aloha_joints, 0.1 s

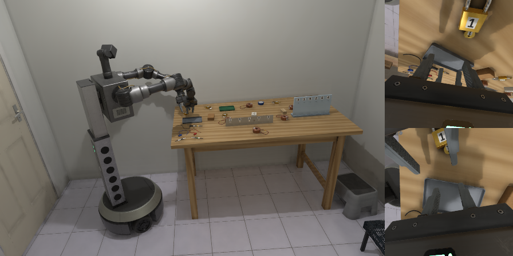R joints 96 7 -123 64 -48 25 -107, 649 -77 70, 3 25 -97, 99 -14 0, 40. L joints 92 3 -124 56 -31 38 65, 643 -14 71, -7 -53 -85, 99 -14 0, 62. Torso joints 721. Base. Camera -375 -1915 989, 44 78 -46, 85 -52 -8
[1.609, 0.051, -2.166, 0.978, -0.541, 0.660, 1.135, 0.56, 1.684, 0.122, -2.152, 1.112, -0.833, 0.431, -1.862, 0.36, 0.721, 0.000, 0.000, 0.000]

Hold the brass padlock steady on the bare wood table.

[1.610, 0.048, -2.164, 0.980, -0.542, 0.656, 1.138, 0.56, 1.685, 0.128, -2.150, 1.121, -0.831, 0.426, -1.861, 0.36, 0.721, 0.015, 0.000, 0.063]
